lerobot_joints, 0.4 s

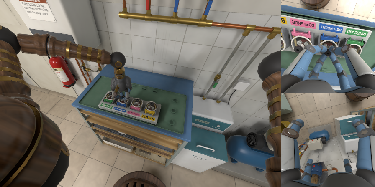R joints 1 96 83 95 -96 -96 -130, 517 -705 259, 0 0 -100, 84 54 0, 195, tips 0 -110 179, 109 0 179, 0 109 179, -109 0 179. L joints 61 103 -108 122 -89 69 -157, 566 301 94, 0 1 -100, -81 58 1, 18, tips 0 18 179, 19 0 178, 0 -19 178, -18 1 178. Torso joints 348. Base. Camera 112 25 710, 63 21 -75, 32 -95 0
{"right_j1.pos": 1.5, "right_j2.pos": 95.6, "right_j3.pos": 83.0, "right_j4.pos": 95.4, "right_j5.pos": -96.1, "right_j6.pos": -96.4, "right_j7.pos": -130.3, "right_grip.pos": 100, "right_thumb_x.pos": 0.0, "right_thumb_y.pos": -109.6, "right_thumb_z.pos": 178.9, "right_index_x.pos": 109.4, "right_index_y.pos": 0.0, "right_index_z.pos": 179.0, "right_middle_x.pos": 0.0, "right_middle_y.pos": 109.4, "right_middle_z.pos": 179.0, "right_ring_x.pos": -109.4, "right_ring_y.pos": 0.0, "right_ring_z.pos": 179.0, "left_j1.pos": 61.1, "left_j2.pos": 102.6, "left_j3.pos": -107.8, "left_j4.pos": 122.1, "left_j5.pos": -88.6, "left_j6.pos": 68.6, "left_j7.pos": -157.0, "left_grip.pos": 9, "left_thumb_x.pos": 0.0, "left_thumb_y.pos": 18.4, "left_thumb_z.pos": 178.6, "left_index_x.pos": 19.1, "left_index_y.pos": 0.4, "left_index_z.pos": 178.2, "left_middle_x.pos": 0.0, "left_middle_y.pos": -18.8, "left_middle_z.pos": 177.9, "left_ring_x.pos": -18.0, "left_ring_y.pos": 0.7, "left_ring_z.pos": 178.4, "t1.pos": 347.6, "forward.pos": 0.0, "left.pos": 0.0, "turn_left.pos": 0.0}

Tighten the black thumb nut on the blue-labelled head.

{"right_j1.pos": 1.5, "right_j2.pos": 95.6, "right_j3.pos": 83.0, "right_j4.pos": 95.4, "right_j5.pos": -96.1, "right_j6.pos": -96.4, "right_j7.pos": -130.3, "right_grip.pos": 100, "right_thumb_x.pos": 0.0, "right_thumb_y.pos": -109.6, "right_thumb_z.pos": 178.9, "right_index_x.pos": 109.4, "right_index_y.pos": 0.0, "right_index_z.pos": 179.0, "right_middle_x.pos": 0.0, "right_middle_y.pos": 109.4, "right_middle_z.pos": 179.0, "right_ring_x.pos": -109.4, "right_ring_y.pos": 0.0, "right_ring_z.pos": 179.0, "left_j1.pos": 61.0, "left_j2.pos": 102.9, "left_j3.pos": -107.9, "left_j4.pos": 122.1, "left_j5.pos": -88.4, "left_j6.pos": 68.4, "left_j7.pos": -138.3, "left_grip.pos": 11, "left_thumb_x.pos": 0.0, "left_thumb_y.pos": 20.7, "left_thumb_z.pos": 178.7, "left_index_x.pos": 20.6, "left_index_y.pos": 0.5, "left_index_z.pos": 178.3, "left_middle_x.pos": -0.4, "left_middle_y.pos": -21.2, "left_middle_z.pos": 178.2, "left_ring_x.pos": -20.2, "left_ring_y.pos": 0.4, "left_ring_z.pos": 178.7, "t1.pos": 347.8, "forward.pos": 0.1, "left.pos": 0.0, "turn_left.pos": 0.0}
